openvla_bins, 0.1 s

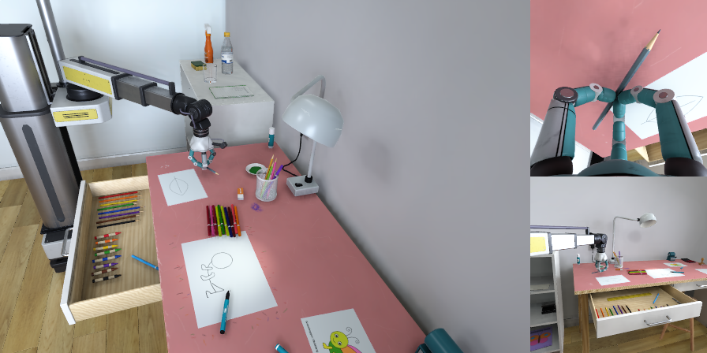R -252 -39 1353, -5 83 56, -66 39 -64, 4, tips 0 -14 132, 6 4 133, -7 5 133. Camera 1510, 6 -83 -56

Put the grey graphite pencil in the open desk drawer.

123 132 122 129 115 119 0 128 128 128 128 128 128 128 128 128
